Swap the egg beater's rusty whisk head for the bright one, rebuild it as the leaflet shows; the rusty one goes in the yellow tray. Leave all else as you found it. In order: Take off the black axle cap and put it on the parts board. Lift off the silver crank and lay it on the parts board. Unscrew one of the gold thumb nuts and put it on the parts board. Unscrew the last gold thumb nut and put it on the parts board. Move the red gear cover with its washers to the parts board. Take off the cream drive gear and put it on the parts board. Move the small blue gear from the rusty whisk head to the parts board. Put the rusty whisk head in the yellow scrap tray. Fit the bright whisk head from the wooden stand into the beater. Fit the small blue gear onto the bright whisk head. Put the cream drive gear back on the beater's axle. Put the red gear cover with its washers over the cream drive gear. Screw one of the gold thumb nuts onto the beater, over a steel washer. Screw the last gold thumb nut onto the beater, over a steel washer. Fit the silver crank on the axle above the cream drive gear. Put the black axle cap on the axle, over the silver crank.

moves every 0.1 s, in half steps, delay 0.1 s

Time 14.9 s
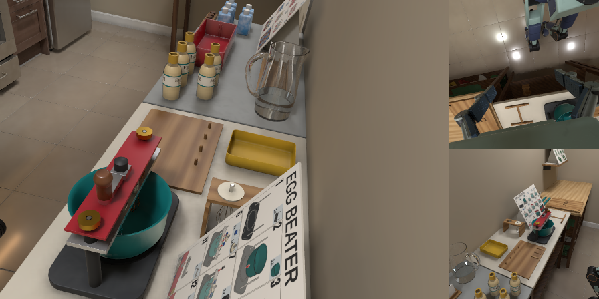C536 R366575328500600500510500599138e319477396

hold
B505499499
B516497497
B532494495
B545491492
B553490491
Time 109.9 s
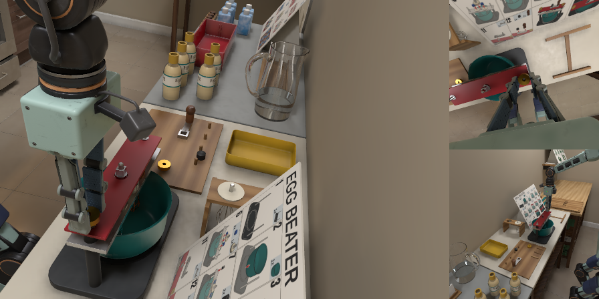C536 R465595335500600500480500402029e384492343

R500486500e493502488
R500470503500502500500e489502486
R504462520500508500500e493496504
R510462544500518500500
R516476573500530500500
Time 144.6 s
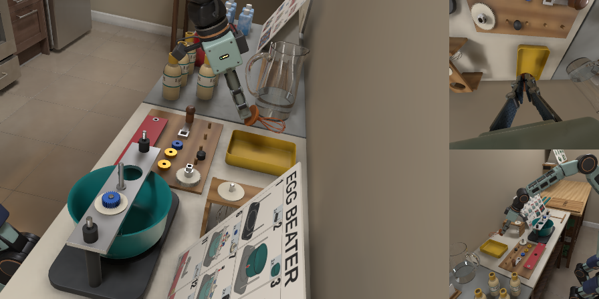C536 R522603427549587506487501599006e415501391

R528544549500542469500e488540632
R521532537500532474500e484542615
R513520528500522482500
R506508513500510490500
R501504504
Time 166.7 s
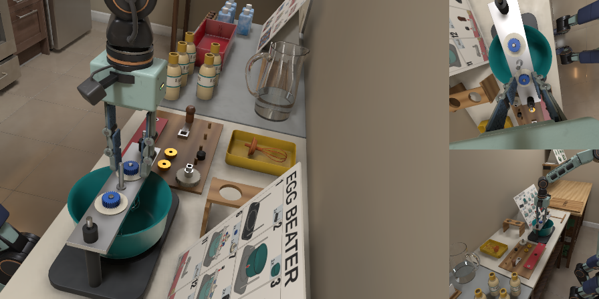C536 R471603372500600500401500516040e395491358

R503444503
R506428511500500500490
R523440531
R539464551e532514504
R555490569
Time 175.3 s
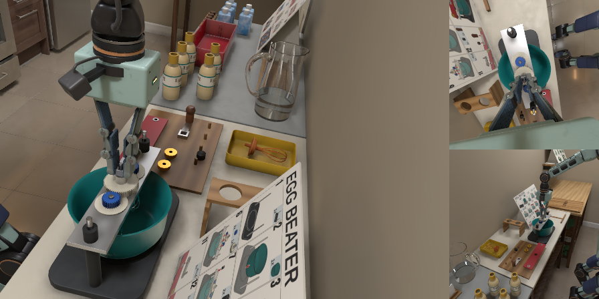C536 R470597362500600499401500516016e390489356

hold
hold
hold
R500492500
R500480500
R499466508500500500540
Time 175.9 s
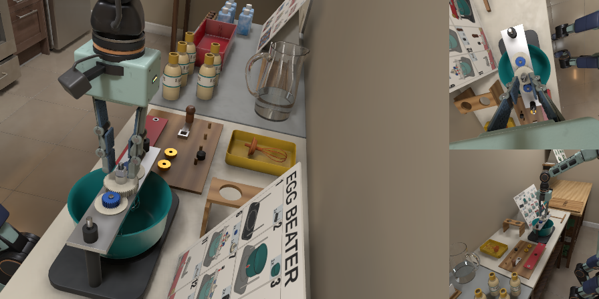C536 R470595362500600499401500516028e390489356

R499454524500500500540
R498462551500500500540
R494482580500500500538
R493500602
R496506608
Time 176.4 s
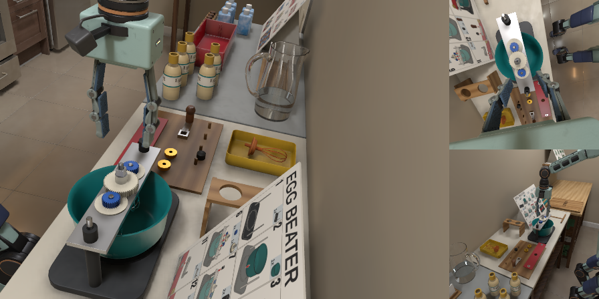C536 R469588375500600499401500516070e387486362

R496508608
R493508607e521506519
R493516604
R495528600503500500500
R495546595
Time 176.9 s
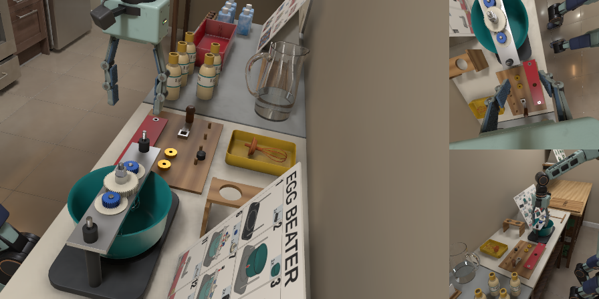C536 R467592407500600499401500516074e395487370

R496564583
R498580569
R498590557
R498592548
R499590540
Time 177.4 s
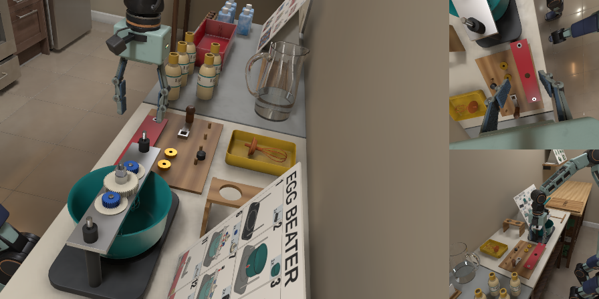C536 R466613425499600500401500516074e409496377

R497576528
R499554514
R498528504
R500510500
hold
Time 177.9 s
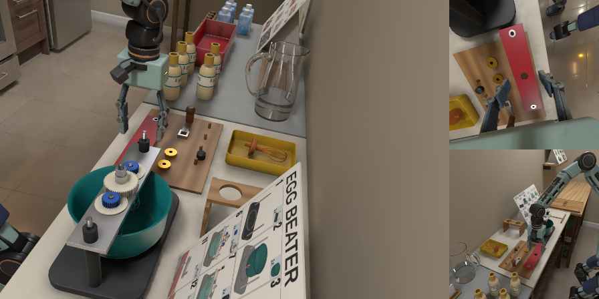C536 R465626429500600500401500516074e416501380

hold
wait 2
R500508500
R500516500
R500528503
R500532503500500500490
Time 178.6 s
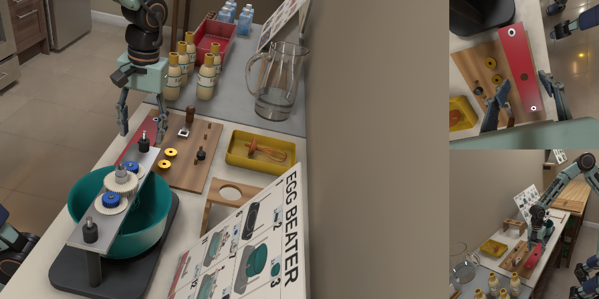C536 R465628429500600500401500516074e417502380

R501528502
R500520500
R500510500
hold
hold
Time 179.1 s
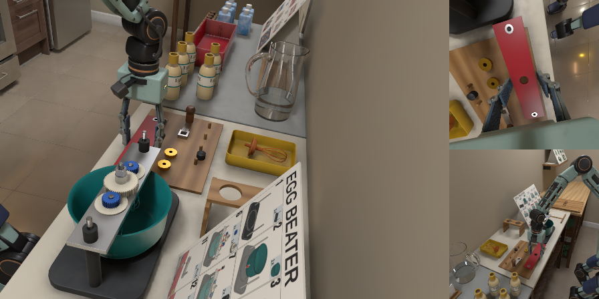C536 R465634429500600500401500516064e420505382

R500500500500500500497
hold
R500500500500500500494
hold
R500500500500500500497
hold
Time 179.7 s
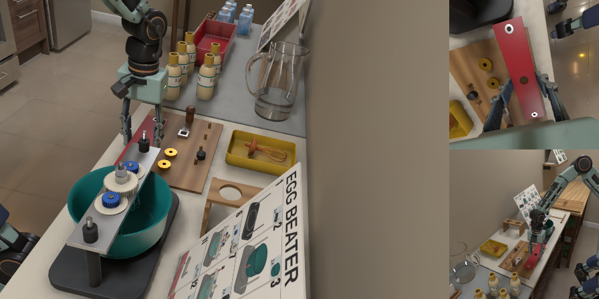C536 R465634429500600500401500516058e420505382

R500500500500500500490
R500500500500500500490
R500500500500500500490
hold
hold
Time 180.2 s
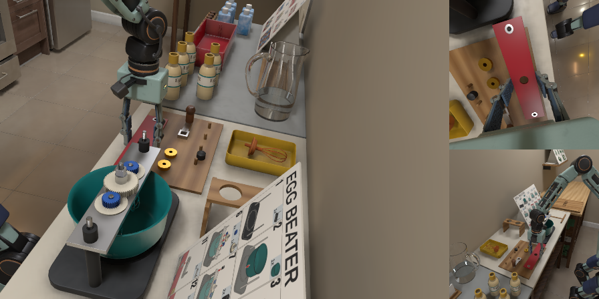C536 R465634429500600500401500516057e420505382

hold
R500492500
R500482500
R500464500
R500448500
R500430500
R500418500
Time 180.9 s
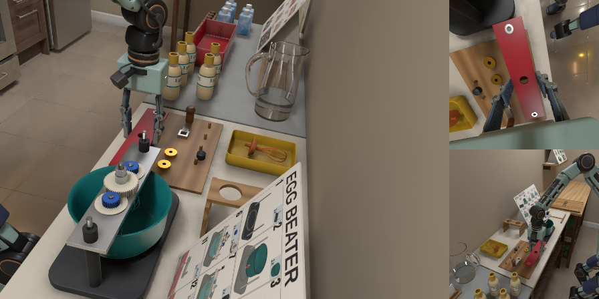C536 R465625429500600500401500516057e414500380

R500410500
R500410500
R500408500e463474489
R499412496
R500422482
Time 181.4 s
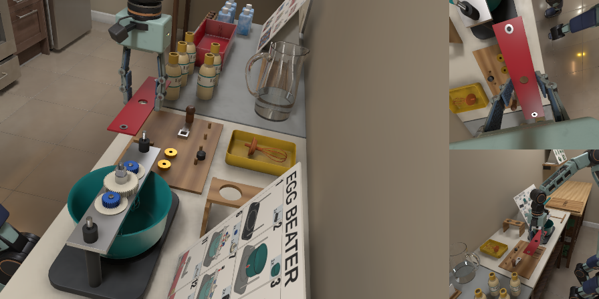C536 R465600429500600500401500516057e403492378

R501436470
R503456453
R502476443
R503490438
R505496437
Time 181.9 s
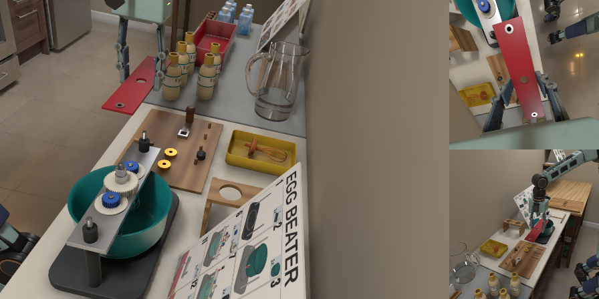C536 R466588418500600500401500516057e395487374

R505498434
R503500435
R502500436
R503500435
R505500434
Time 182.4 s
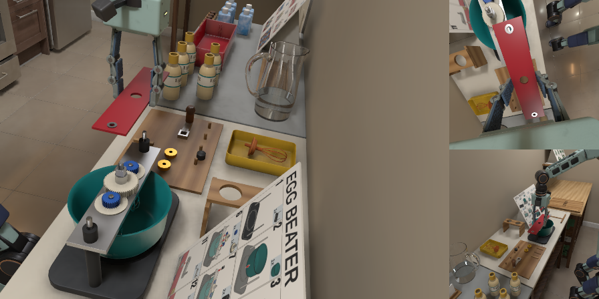C536 R467587401500600500401500516057e390486369

R505500437
R505500437
R505498437
R503498435
R503500435e495502475
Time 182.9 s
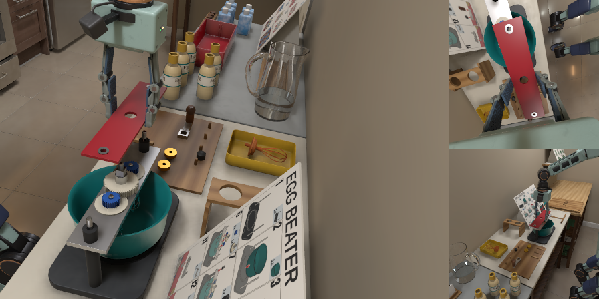C536 R468587385500600500401500516057e388486365

R503500435
R503500435
R503504441
R502510446
R502522462
